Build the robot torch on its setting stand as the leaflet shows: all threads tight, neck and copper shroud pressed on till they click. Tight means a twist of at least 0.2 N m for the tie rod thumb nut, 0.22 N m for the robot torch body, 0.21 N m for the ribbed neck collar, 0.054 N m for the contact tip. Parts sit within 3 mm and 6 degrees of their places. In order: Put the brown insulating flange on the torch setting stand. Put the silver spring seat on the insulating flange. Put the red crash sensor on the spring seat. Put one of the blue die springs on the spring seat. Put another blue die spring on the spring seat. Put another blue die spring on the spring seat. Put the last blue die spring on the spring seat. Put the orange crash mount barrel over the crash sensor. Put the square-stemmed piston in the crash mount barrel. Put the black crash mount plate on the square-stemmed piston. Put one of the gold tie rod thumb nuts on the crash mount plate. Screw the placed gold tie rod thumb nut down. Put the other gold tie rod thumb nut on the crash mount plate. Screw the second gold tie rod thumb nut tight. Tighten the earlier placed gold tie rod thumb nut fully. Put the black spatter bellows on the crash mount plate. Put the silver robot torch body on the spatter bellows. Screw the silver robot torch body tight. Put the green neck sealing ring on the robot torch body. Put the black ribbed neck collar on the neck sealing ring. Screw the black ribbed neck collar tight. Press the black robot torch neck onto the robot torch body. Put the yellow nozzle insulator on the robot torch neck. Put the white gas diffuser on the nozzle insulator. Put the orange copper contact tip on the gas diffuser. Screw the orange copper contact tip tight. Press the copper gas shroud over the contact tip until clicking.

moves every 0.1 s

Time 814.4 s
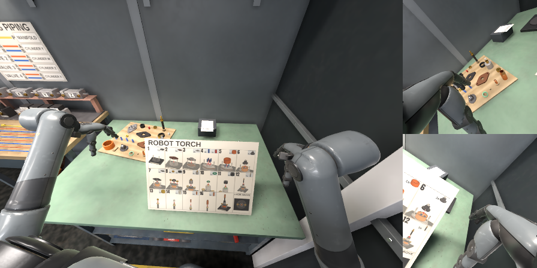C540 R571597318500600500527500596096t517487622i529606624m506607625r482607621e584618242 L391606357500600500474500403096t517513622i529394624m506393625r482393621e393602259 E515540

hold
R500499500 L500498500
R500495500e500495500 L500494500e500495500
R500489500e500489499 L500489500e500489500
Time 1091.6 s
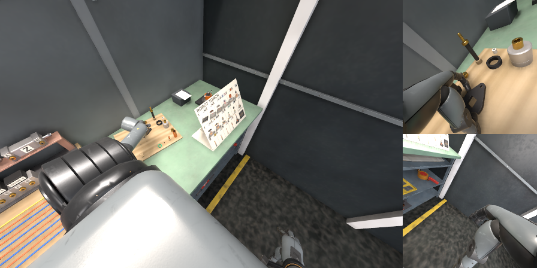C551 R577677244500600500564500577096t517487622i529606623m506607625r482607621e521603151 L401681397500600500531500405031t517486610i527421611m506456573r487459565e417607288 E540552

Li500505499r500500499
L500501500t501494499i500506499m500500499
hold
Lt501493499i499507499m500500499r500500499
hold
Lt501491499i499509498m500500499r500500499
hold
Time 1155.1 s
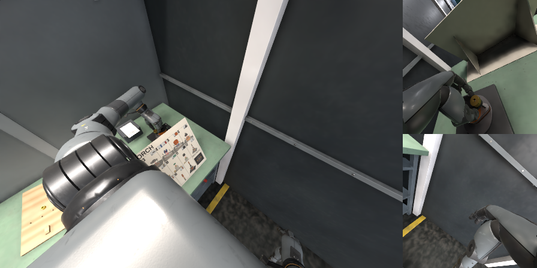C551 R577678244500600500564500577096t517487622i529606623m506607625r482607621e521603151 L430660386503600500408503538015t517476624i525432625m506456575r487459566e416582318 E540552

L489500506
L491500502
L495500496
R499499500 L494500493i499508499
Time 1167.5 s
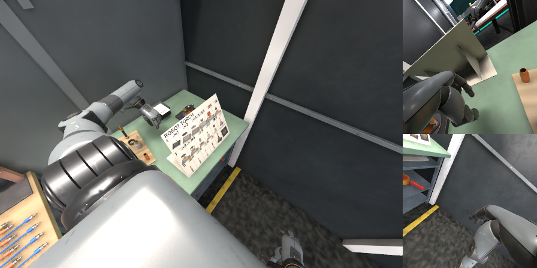C551 R577677244500600500564500577096t517487622i529606623m506607625r482607621e521603151 L430652386503600500408503538015t517475623i525432624m506456575r487459566e411577316 E540552

hold
L497482499500498500500t500504500i501496500
L492465498500494500500
L480457496500486500500
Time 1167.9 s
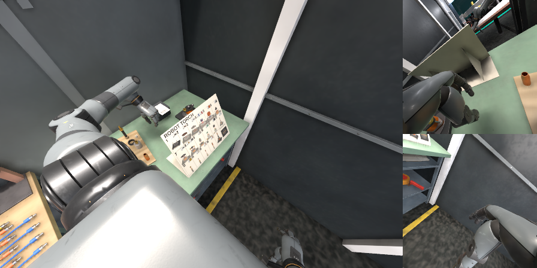C551 R577677244500600500564500577096t517487622i529606623m506607625r482607621e521603151 L428645386503600500406503534019t517478623i526429624m506456575r487459566e407573314 E540552

L469457494500477500500
L459463492500470500500
L453473491500465500500
L450483491499463500500e479486461
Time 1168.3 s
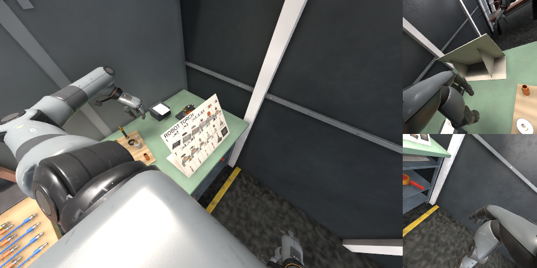C551 R577677244500600500564500577096t517487622i529606623m506607625r482607621e521603151 L411629383502600502400502492020t517479623i526428624m506456575r487459566e395563299 E540552

L450491492499463500500e484490464
L450499492500463500500e488504463
L449506491500462501500e492518463
L449513491500463501500e497523467
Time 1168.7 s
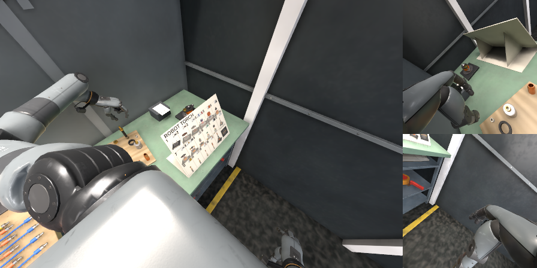C551 R577678244500600500564500577096t517487622i529606623m506607625r482607621e521603151 L389628380501600501420501439020t517479623i526428624m506456575r487459566e389564283 E540552

L450520491500463500500e500521474
L453529492499465500500e502516482
L456537493499467501500e502512489
L463545494500472501500e504514496
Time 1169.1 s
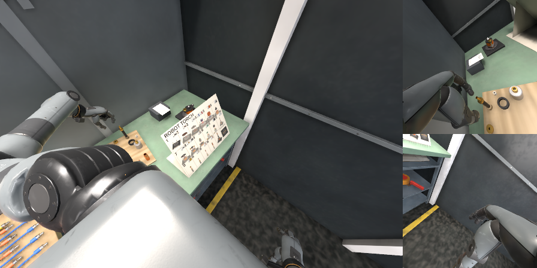C551 R577677244500600500564500577096t517487622i529606623m506607625r482607621e521603151 L368639376501600500463500407020t517479623i526428624m506456575r487459566e390571275 E540552

L470550494500478501500
L479551496500485501500
L487550498500490501500
L494541499500495501500
